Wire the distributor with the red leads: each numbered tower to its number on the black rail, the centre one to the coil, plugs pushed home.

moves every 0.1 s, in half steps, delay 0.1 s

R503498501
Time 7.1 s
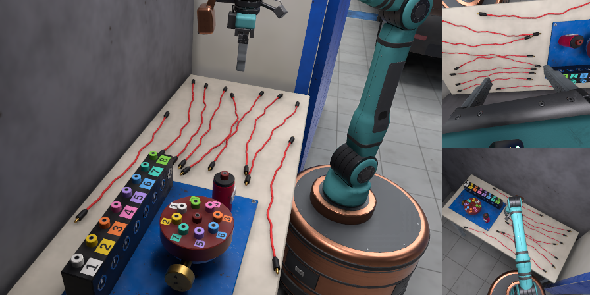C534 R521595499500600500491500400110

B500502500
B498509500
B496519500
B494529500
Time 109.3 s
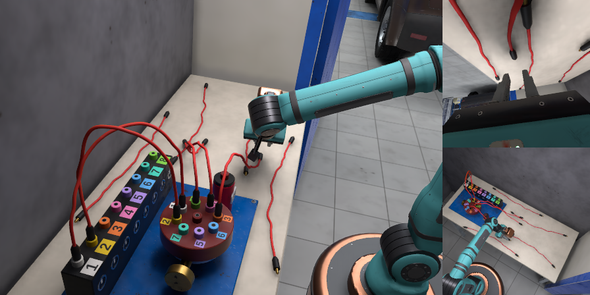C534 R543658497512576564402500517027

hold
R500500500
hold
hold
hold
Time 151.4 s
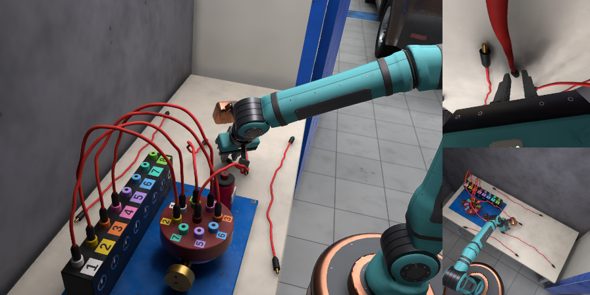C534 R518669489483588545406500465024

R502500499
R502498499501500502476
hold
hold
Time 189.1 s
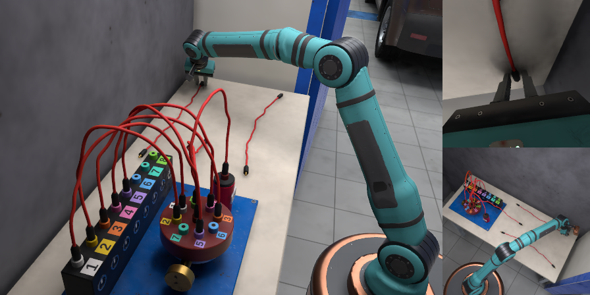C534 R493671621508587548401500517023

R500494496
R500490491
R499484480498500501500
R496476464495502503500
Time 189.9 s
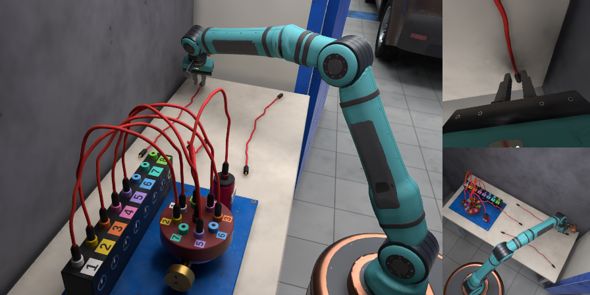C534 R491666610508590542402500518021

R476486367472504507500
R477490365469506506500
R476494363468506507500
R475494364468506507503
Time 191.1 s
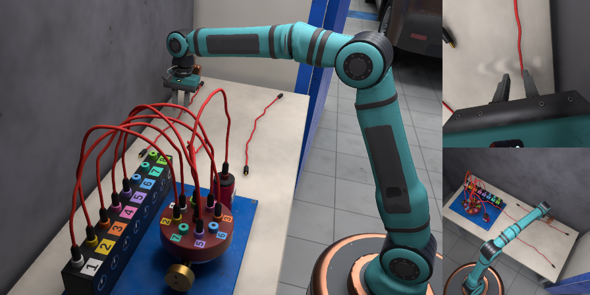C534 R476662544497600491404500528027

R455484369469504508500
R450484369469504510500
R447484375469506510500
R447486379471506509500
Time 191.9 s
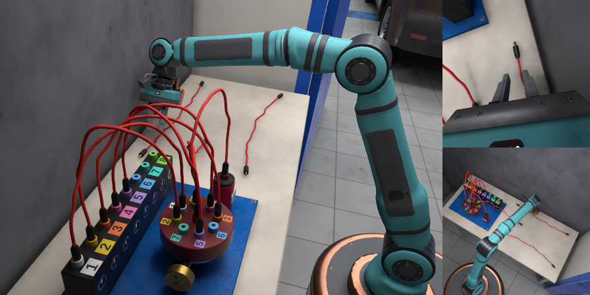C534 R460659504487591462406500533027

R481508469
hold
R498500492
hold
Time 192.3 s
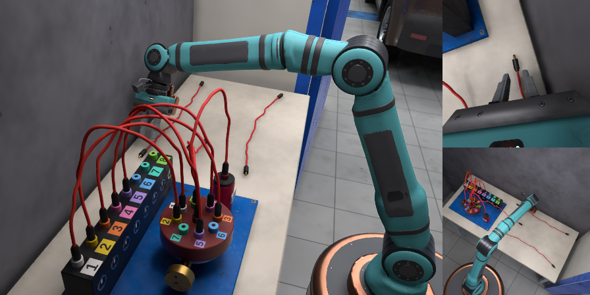C534 R456661499485589458406500534027

R501498497
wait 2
R500500496
R500504491
R495516480
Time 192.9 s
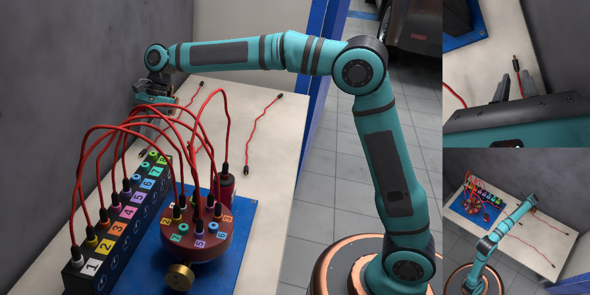C534 R456661499485589458406500534027

R491528471500500500497
R489538468
R492542469
R496536478
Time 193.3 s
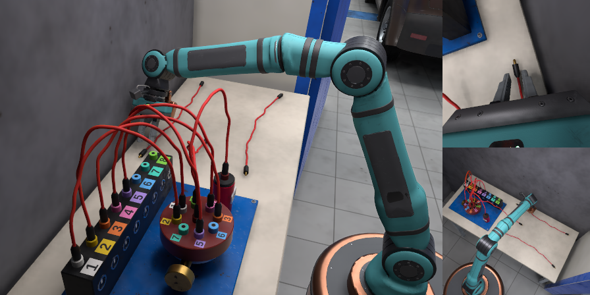C534 R455665495485589458406500534024

R498528486
R499518494
hold
hold
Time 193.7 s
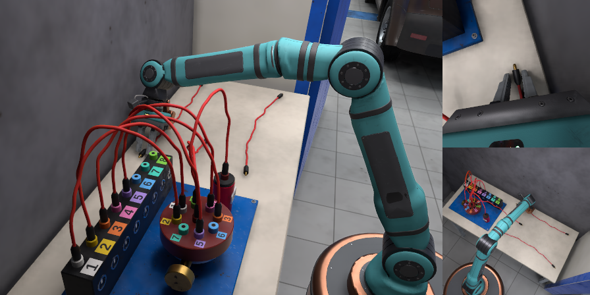C534 R454671493485589458406500534024

hold
R501498497498500501476
hold
hold
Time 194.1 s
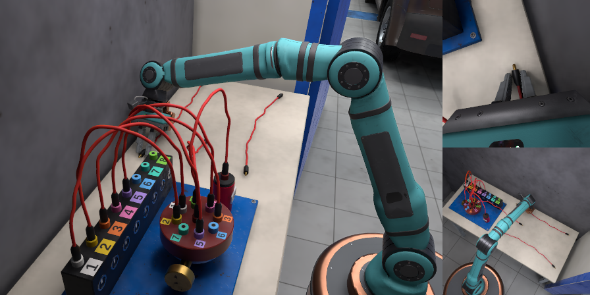C534 R454671492485589457406500534014

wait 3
R502496499
R504490498502500499500
R511476499504498500500
R522458500506496499500
R543440502510492497500
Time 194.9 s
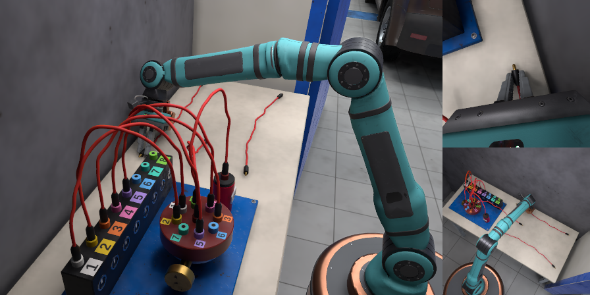C534 R454670493485589457406500533014

R563428503513488496500
R586422503519484493500
R603426502522482494500
R615432498523480493500
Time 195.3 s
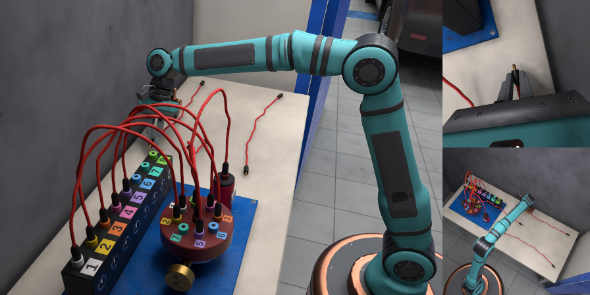C534 R463660493489592463404500528014

R623438492526478494500
R624444485529476495500
R625450478531476494500
R625456469533476495500
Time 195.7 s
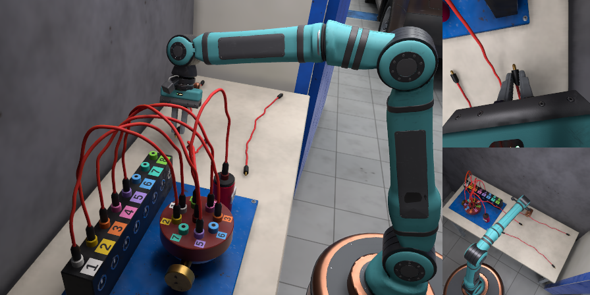C534 R482649493495597476401499516014

R624458463536476496500
R622462453537474498500
R615462443539474499500
R608466433540474501500
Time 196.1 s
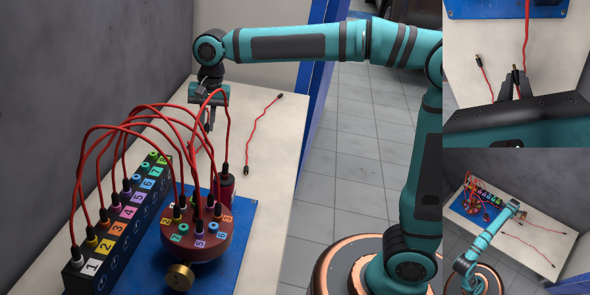C534 R503643487499600495400499502014

R601468425541474502500
R593472416542476504500
R582474407541476507500
R570478400541476507500
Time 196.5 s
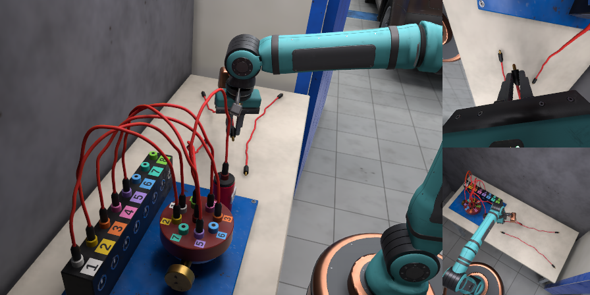C534 R520637475497598519401500486014

R560480394542476509500
R548482388540478510500
R539482383539480512500
R529484380537480513500
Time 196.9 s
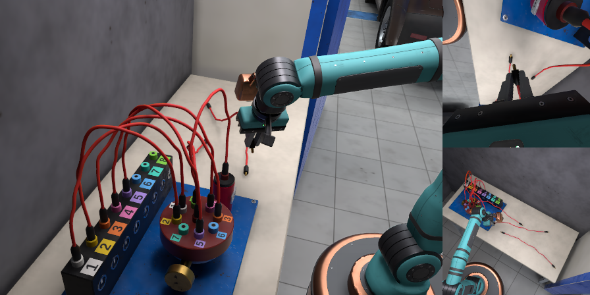C534 R531634458488590542404500473014

R517486374537482513500
R505486371537482513500
R494488368536484516500
R483488368534484515500
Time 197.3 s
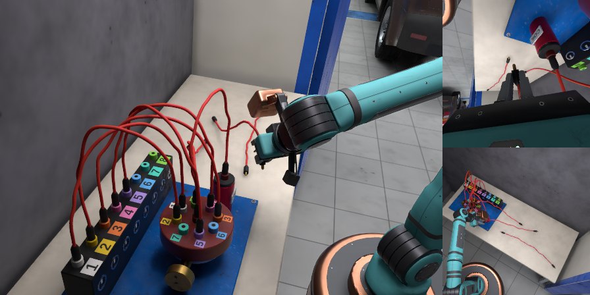C534 R534632437476577559407500462014

R473490369532486516500
R459492373529488515500
R447496377529490515500
R435498387527492514500
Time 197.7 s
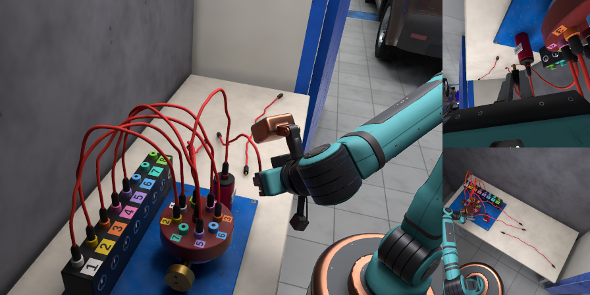C534 R530630415464562570411500455014

R424498401521492512500
R418502422516494510500
R420504443512496507500
R431506467
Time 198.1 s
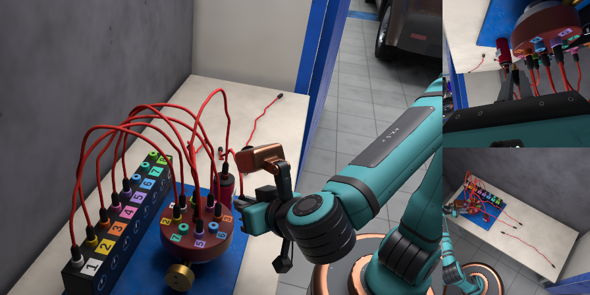C534 R518630398457549576413500451014

R445504482504498503500
R464502495
R481500498
hold
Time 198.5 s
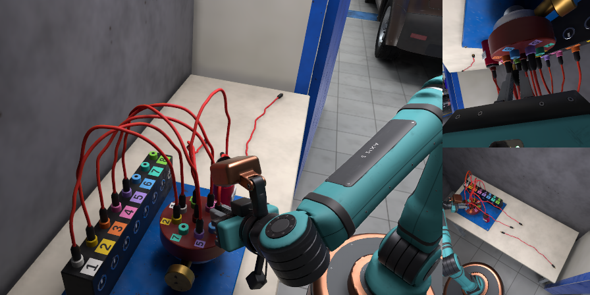C534 R508631393455546577414500450014

R498498501
hold
hold
hold
hold
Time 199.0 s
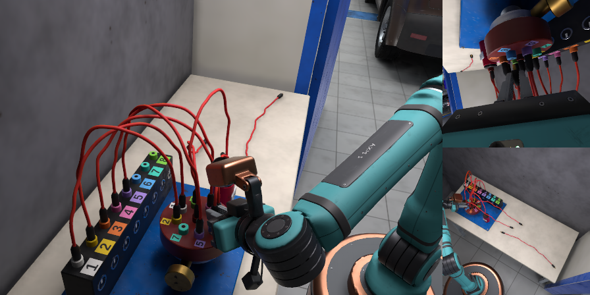C534 R507631393455546577414500450014

hold
R504498503
R503498505
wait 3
R503502501503500501500
R504506503504500503500
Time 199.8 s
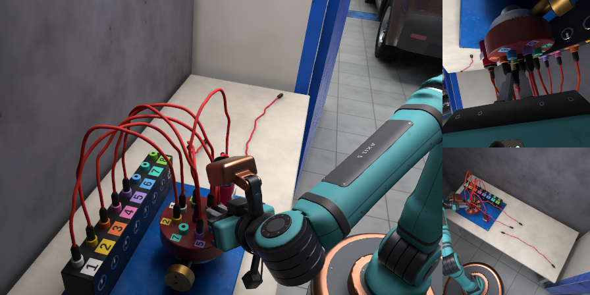C534 R507632393455546577414500450014

R504514503504500503500
R504520503504500503500
R501524502
R501524502500500500500
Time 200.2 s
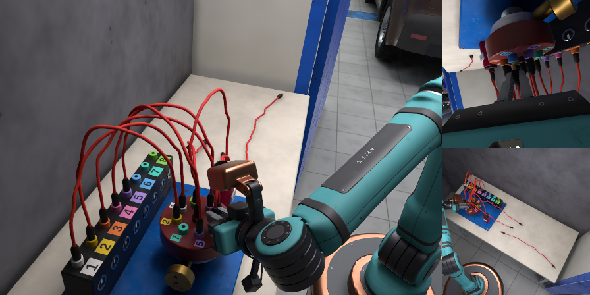C534 R507634393455544578414500450014

R500526504496500497500
R499530507494500496500
R499530507493500495500
R500528509493500495500
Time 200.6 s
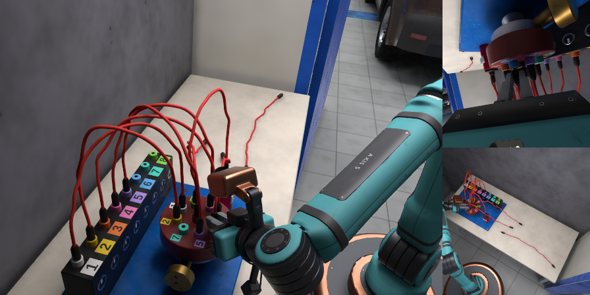C534 R507637393454544577414499449014

R499524507
hold
hold
R500510504499500498500
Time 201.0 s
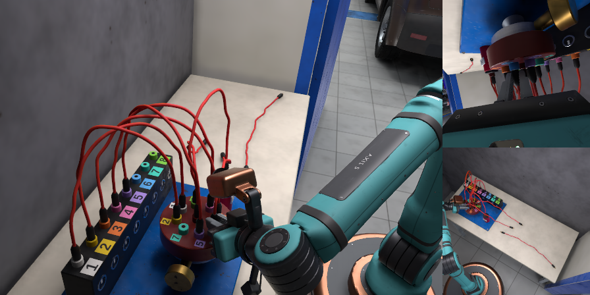C534 R507637393454544577414500449014

R503498501503500501500
R503496501
R503496501503500501500
hold
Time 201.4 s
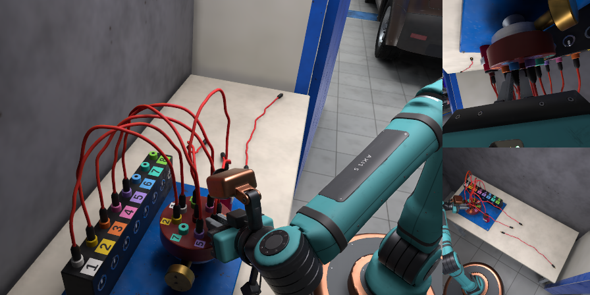C534 R507637393454543578414500449014

hold
R504496503501500502500
hold
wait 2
R503496501500500500510
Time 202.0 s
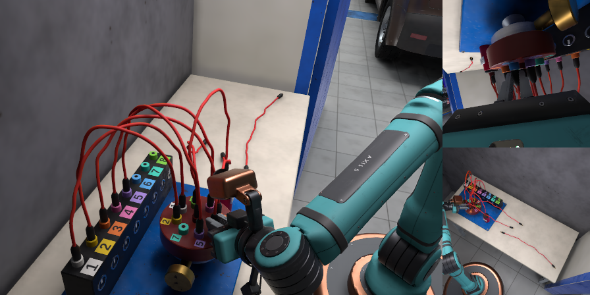C534 R507637393454543578414500449014

R503496501500500500507
hold
hold
hold
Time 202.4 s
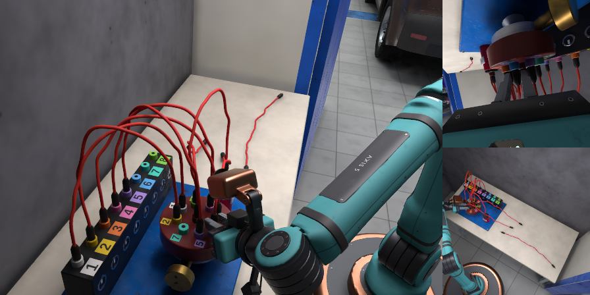C534 R507637393454543578414500449021

R504496500
R512494497500502500500
R524488491497502499500
R542486495496504497500
R559482512494506496500
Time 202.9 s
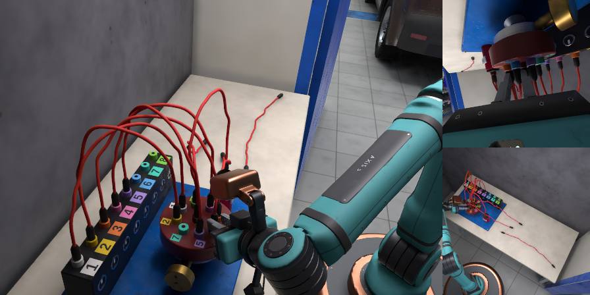C534 R509636392455543578414500450021

R574486542491510495500
R574490575486510494500
R571496601485510492500
R564502620483510493500
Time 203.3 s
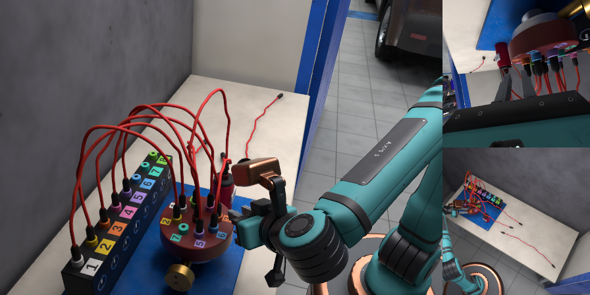C534 R520635399460549577411500454021

R557506628483510493503
R548506632483510493500
R540506634482510491500
R534508635480512492500
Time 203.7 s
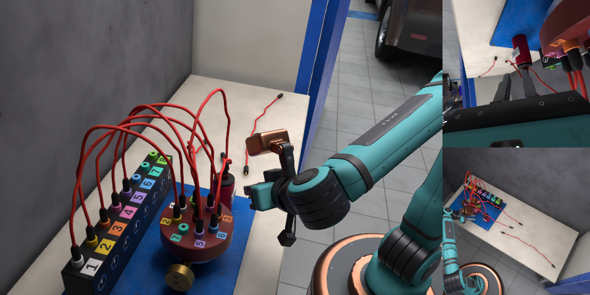C534 R529636420466558574409500459024

R528510637480512492500
R522510638480512492500
R513510638481512493500
R504510638480514494500
